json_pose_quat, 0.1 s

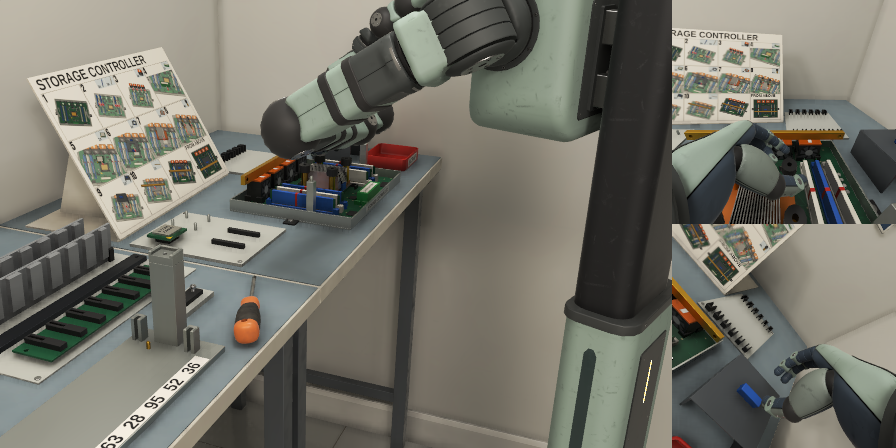R 673 -249 137, 1 -1 -100, 94 35 1, 28, tips 13 19 104, 20 60 106, 5 59 105, -8 34 55. L 547 -57 84, 48 -60 -63, -78 -62 0, 21, tips 12 -16 105, 13 -63 105, 5 -37 62, -8 -34 55. Base. Camera -434 1052 481, 61 -71 -36, -75 -66 2
{"right": {"position": [0.673, -0.249, 0.137], "rotation": [0.006, 0.571, 0.821, 0.000], "gripper": 0.028, "thumb": [0.013, 0.019, 0.104], "index": [0.020, 0.060, 0.106], "middle": [0.005, 0.059, 0.105], "ring": [-0.008, 0.034, 0.055]}, "left": {"position": [0.547, -0.057, 0.084], "rotation": [0.186, 0.815, -0.391, 0.385], "gripper": 0.021, "thumb": [0.012, -0.016, 0.105], "index": [0.013, -0.063, 0.105], "middle": [0.005, -0.037, 0.062], "ring": [-0.008, -0.034, 0.055]}, "base": [0.000, 0.000, 0.000]}

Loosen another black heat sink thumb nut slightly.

{"right": {"position": [0.673, -0.248, 0.137], "rotation": [0.007, 0.571, 0.821, -0.001], "gripper": 0.029, "middle": [0.005, 0.060, 0.105], "ring": [-0.008, 0.034, 0.056]}, "left": {"position": [0.535, -0.061, 0.091], "rotation": [0.232, 0.759, -0.487, 0.363], "index": [0.013, -0.062, 0.105]}}
